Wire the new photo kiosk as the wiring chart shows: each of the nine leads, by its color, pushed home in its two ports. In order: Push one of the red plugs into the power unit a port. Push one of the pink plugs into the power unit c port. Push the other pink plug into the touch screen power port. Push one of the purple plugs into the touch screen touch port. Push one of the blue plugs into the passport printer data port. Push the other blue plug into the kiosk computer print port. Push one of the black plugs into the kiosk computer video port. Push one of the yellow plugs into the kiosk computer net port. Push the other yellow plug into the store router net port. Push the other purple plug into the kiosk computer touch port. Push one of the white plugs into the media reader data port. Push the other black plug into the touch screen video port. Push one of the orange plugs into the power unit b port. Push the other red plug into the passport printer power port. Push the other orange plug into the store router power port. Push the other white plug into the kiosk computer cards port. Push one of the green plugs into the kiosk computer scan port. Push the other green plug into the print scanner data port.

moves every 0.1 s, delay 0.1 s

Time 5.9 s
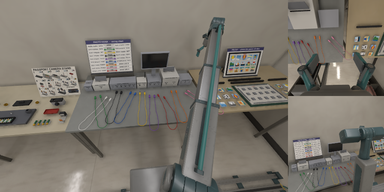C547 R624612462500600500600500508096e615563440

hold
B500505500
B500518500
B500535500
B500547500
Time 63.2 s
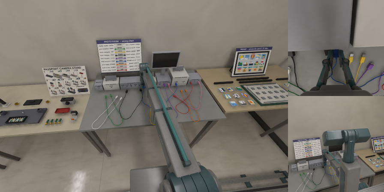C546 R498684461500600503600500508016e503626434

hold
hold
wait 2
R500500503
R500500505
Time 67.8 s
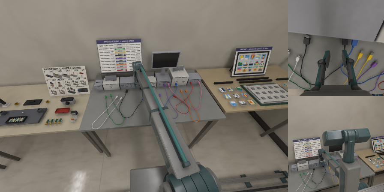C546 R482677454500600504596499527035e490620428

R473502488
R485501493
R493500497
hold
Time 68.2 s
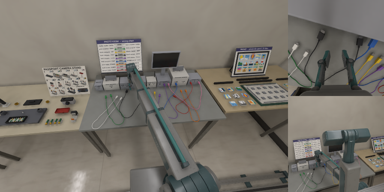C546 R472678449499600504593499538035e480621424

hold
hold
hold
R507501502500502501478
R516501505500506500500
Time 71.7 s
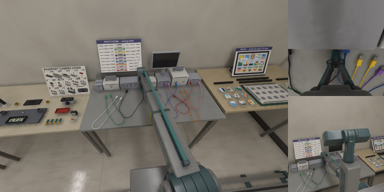C546 R493691457499600504599500514000e499633430

R494501496500496500500
R489500493500492500500
R484501491499486500500
R483501491499482500500
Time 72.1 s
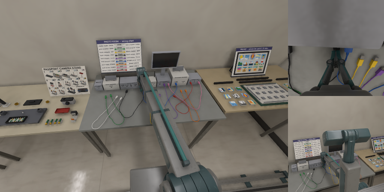C546 R492691456499600504599500517000e498632429

R483500492500480500500
R483500492500480500500
R484500492500480500500
R487500494500484500514
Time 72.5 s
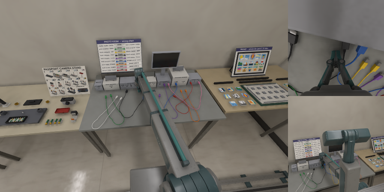C546 R486691453499600503593500538000e494633427

R492500496500490500513
R496500498500495500500
hold
hold
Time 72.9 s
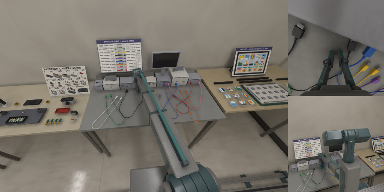C546 R484691452498600503588500548013e491633426

hold
R500495500500500500522
R500487500
R498475502500499500500
R496466506500497500500
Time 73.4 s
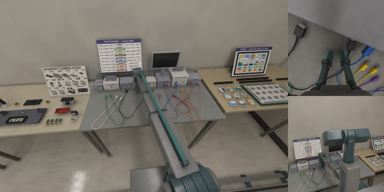C546 R484689452498600503587500549025e491632426

R493465511500496500500
R491472515500496500500
R491482514500496500500
R493491511
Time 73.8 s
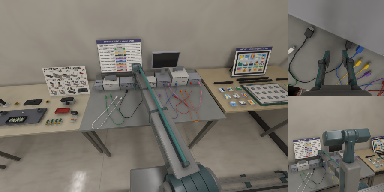C546 R482680455498600503586500552035e490623428

hold
hold
hold
hold
hold
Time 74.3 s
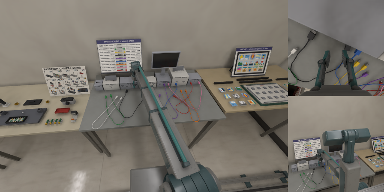C546 R480678457498600503585500553035e488621431

hold
R503500501500505498494
R506501501501510497500
R510501502502516495500
R513502502502521494500
R515502502503523493500
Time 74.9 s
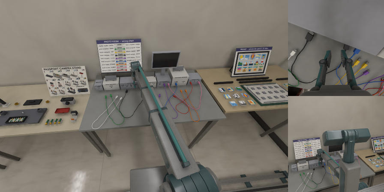C546 R481678457500600504587498549029e488621431

R516503502503524492500
R515503502503523492500
R513503502502520493500
R510502502501515495500
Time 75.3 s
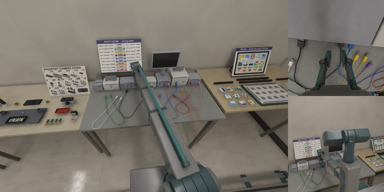C546 R486679458510599505597489524029e488622431

R507502502501511497500
R505505501
R503508501
R503514501
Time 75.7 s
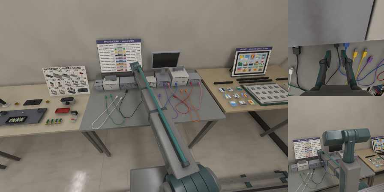C546 R489680458515599505598485510029e488623431

R503519501
R504522501
R504524501
R503522501
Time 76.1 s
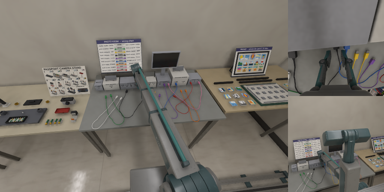C546 R490685458515599505598485509029e488628432

R502519501
R502514500
R501510500
R500506500500500503500
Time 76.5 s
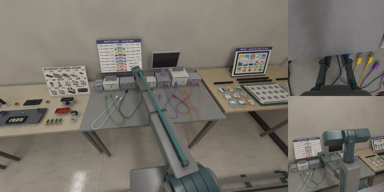C546 R491691459515599505598485509029e489633432

R498502501499500507500
R496501500499500511500
R495499500499500512500
R494499501499500510500
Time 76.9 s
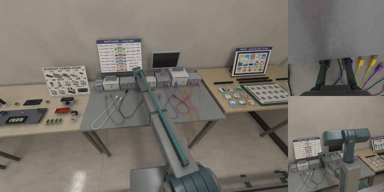C546 R491693459510599504599490509029e491634432

R494499503499500507500
R495499505
R496500506
R498500506500500501500
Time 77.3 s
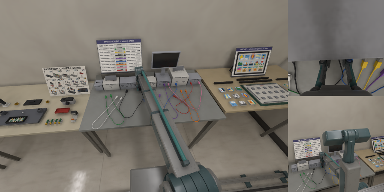C546 R489692459501600503600499509029e494633433

R499500505
hold
R500500502
hold
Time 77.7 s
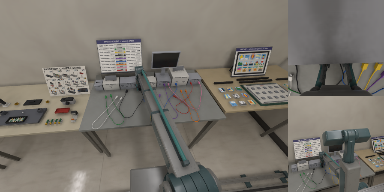C546 R488692461500600503600500509029e494633435

hold
hold
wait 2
R500500500500500500471
hold
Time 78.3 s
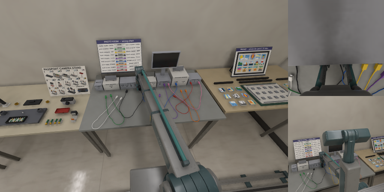C546 R488692461500600503600500509029e494633435

hold
hold
hold
hold
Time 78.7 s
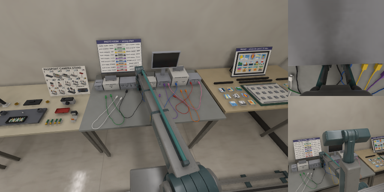C546 R488692461500600503600500509020e494633435

R499495499501500500500
R497487497502500500500
R491479494506500501500
R482477493512500501500
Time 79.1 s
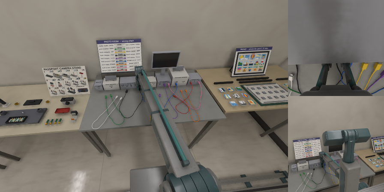C546 R488691461500600504600500509020e494632434

R475481493515500502500
R472488494516500502500
R475494496513500501500
hold
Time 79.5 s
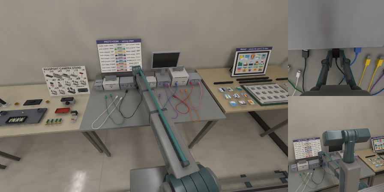C546 R482685459499599517600500509020e490628426

R491499499
hold
R498500500501500501500
hold
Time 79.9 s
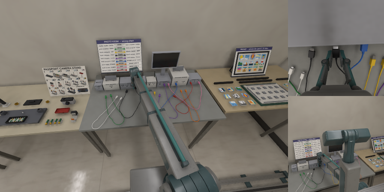C546 R478685458498597524600499509020e486628421

hold
hold
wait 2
R500500501
R500500503
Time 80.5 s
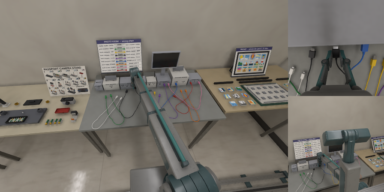C546 R478685459498597524600500509020e487628421

R500500505
R500500506
R500500507
R499500508
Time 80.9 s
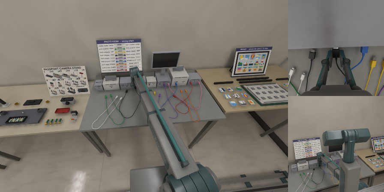C546 R478685460498597524600500509020e486628422

R499500508
R499499509
R499499510
R499499511
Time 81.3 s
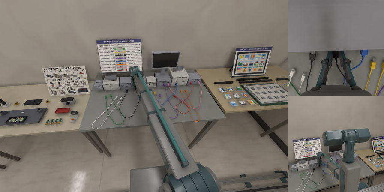C546 R477685461498597523600500509020e486628424

R499499512
R499499513
R499499513
R500500501500500500500
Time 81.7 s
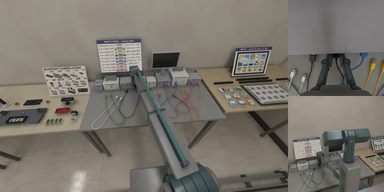C546 R477685463498598522600500509020e486628427

R500500500502500500500
hold
hold
hold
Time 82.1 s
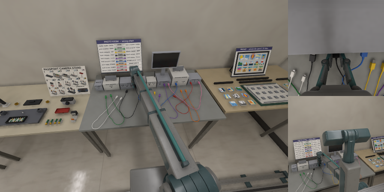C546 R477685463498597523600500509020e486628426

hold
R500499499501500500500
R501499497
hold
R501499497501500500500
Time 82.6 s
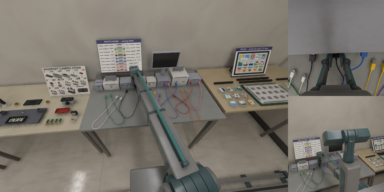C546 R477685462498597524600500509020e486628425

hold
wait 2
R500499500
hold
hold
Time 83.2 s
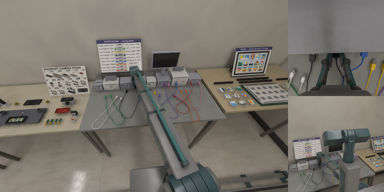C546 R477685462498597524600500509020e486628424

hold
R500500500
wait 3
R500500500500500500515
R500500500500500500510
hold
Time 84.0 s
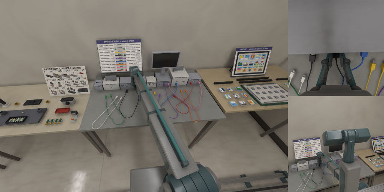C546 R477685463498597524600500509020e486628425

hold
R500498499
R501490495
R502482490
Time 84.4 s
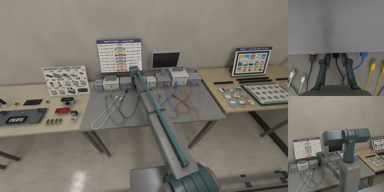C546 R477685462498597524600500509030e486628425

R507477486499501500500
R515478485498501500500
R531485484495502499500
R546492484492503499500
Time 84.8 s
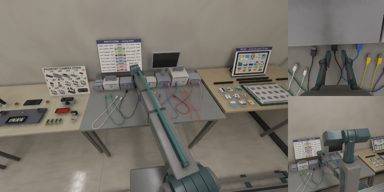C546 R480678459498597523600500508030e488623422

R558498483490504499500
R564502483489505500500
R566503484489505500500
R562503484490505500500
